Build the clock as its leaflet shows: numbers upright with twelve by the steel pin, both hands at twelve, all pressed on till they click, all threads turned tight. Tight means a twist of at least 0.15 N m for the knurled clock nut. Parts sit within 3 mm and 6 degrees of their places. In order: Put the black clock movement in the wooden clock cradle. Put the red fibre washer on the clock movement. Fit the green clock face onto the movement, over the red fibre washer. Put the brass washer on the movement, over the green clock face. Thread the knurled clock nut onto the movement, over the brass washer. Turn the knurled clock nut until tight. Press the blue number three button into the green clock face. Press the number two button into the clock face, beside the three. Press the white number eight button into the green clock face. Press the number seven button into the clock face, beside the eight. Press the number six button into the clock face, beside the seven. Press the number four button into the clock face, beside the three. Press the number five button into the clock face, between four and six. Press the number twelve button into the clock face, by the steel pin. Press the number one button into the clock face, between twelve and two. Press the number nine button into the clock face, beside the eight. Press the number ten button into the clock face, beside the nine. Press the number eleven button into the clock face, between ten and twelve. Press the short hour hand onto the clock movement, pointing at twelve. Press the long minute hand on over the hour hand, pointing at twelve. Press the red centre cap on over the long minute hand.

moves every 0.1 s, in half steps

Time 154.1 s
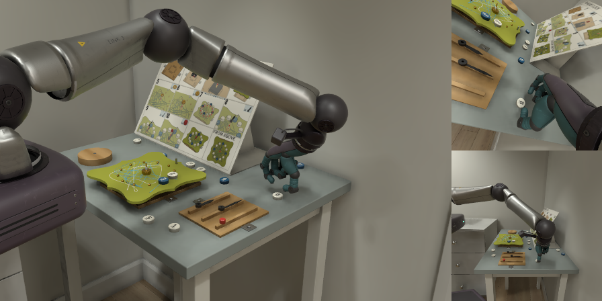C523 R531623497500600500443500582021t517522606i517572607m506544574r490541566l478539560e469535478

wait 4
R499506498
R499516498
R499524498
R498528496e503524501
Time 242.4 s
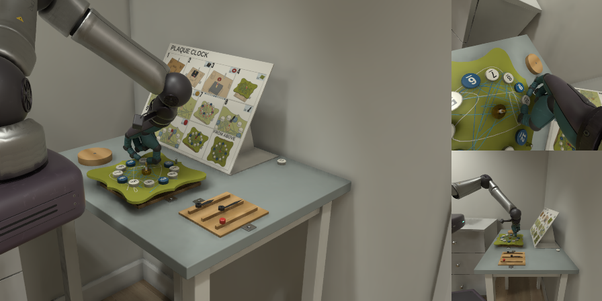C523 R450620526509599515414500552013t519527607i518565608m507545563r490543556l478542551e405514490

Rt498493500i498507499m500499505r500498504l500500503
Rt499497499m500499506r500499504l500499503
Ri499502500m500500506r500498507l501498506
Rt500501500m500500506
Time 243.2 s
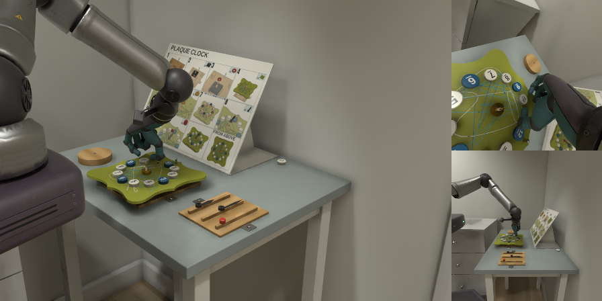C523 R452617525509598515415500553020t517522606i517572608m506543574r490541565l479540559e405513489

R582484476504516498500l500499501
R606490469503518496500r500500501
R621494466504520495500
R626498463504520495500e581522511
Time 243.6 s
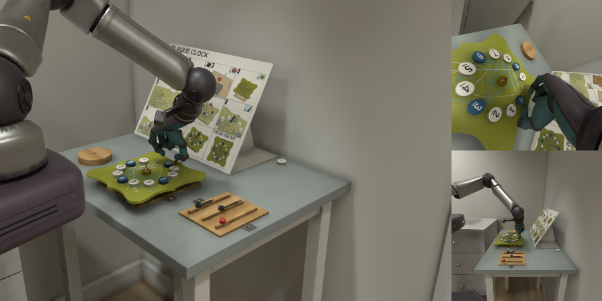C523 R469615521513598515421501562021t516522606i517572608m506544574r490541566l478539560e414513490

R628498462504520495500
R630498463503520496500
R630498463503520496500
R630500463503522496500
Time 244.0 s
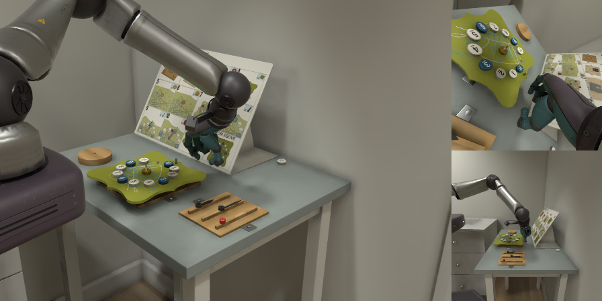C523 R491615515516597515429501570021t516522606i517572608m506544574r490541566l478539560e429517491

R630500463504522495500e590528490
R629498469504522495500e588530486
R629500487504522495500e587536484
R627502511504522495500
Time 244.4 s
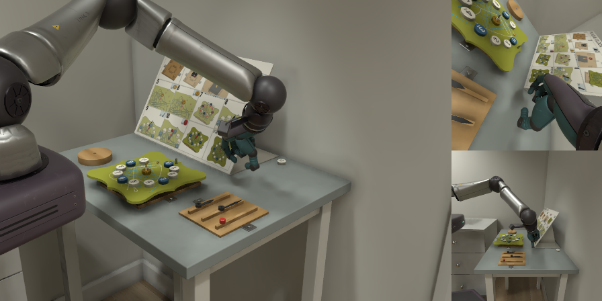C523 R513616511520597515438501579021t516522606i517572608m506544574r490541566l478539560e444522489

R615506544503522494500
R603508572503522494500
R592508589504522495500
R584508596504520495500
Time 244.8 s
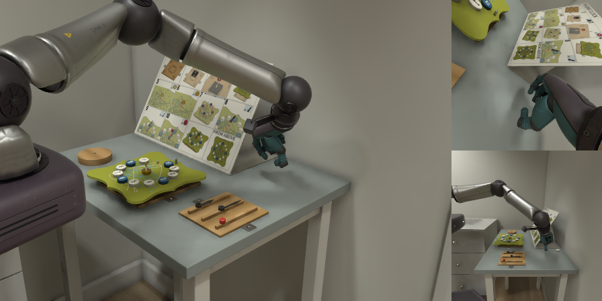C523 R530617522524596513449501586021t516522606i517572608m506544574r490541566l478539560e455529486

R571508593506520494500
R558510589506518494500
R536514583504514495500
R519516576
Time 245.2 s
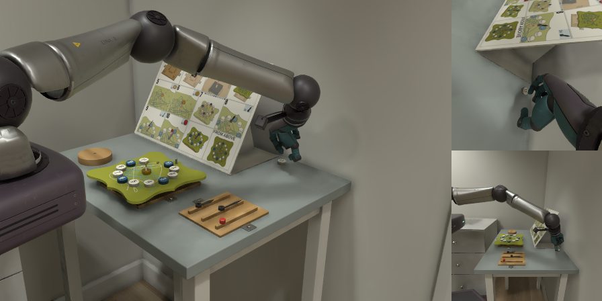C523 R540619537527595512457501590021t516522606i517572608m506544574r490541566l478539560e461537484

R501516568
R491514559502502499500
R487512543
R488508529
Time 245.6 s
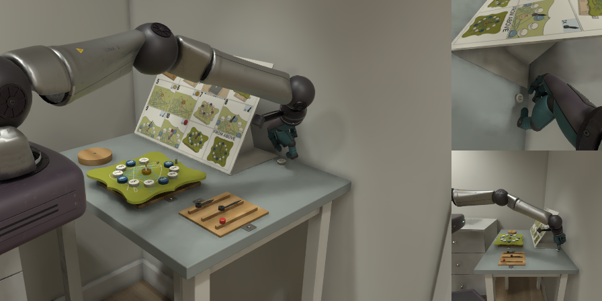C523 R539622546528595512458501591021t516522606i517572608m506544574r490541566l478539560e463542483

R492504515
hold
hold
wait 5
R499506498
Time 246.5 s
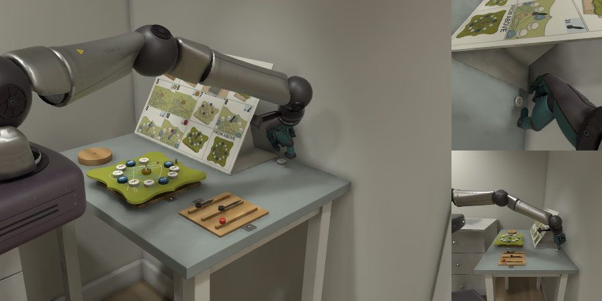C523 R539622548528595513458500591021t516522606i517572608m506544574r490541566l478539560e463543484

R499514498
R499524498
R499526498
R499526498
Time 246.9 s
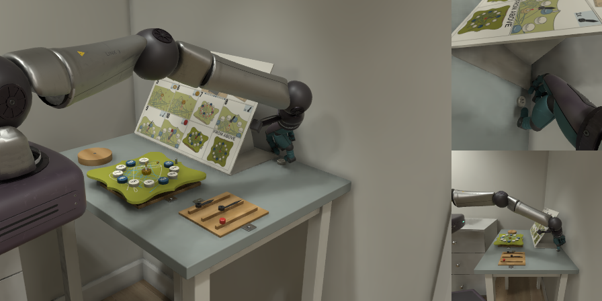C523 R539626548528595513458500591021t516522606i517572608m506544574r490541566l478539560e463545483

R499520498t501505500i501495500
R499512498502500499500
Ri501495500
Ri500495500
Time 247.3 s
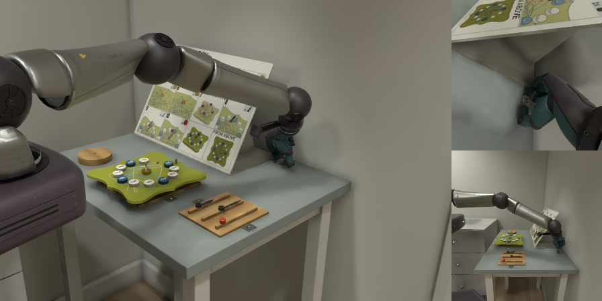C523 R539628548528595513458500591014t517526606i518567608m506544574r490541566l478539560e464547483

Rt500501500i500495500
Rt500502500i500495500
Rt500499500i500499500
Rt500502499i501497498m500500499r500500499l501501499
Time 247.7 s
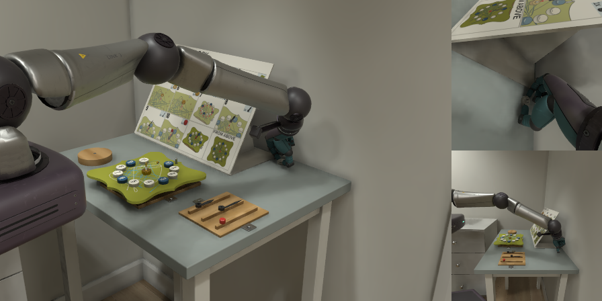C523 R538629548528595513458500591011t517527606i518563608m506544574r490541566l478539560e464547483

Rt500506497i501494496m500500497r500500497l501500497
R499494498t501511496i502490495l501500497
R499484498t501512495i502488494m500500497r500500497l501500497
R501472490t501513495i502486493m500500497r500500497l501500497
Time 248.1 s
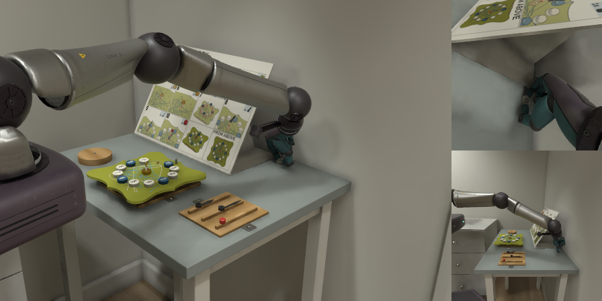C523 R538628548528595513458500591009t518529606i518563607m507544571r490540563l479539556e464547483

R508462477i503485493m500500497r500500497
R514462463m500500497r500500497l500500498
R517466448500502500500t501513494m500500497r500500497l500500498
R509472436
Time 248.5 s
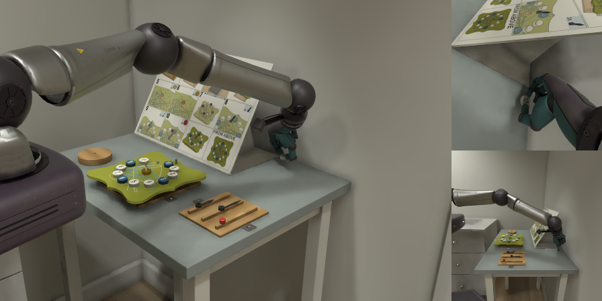C523 R540622543529595513458500591009t518529607i519562608m507544567r491540559l479539553e463542483

R493476429m500500497r499501498l500501498e478462510
R470478423500504500500e462454518
R448478412e442444523
R429478407498506501500m500501498r500501499l500501499
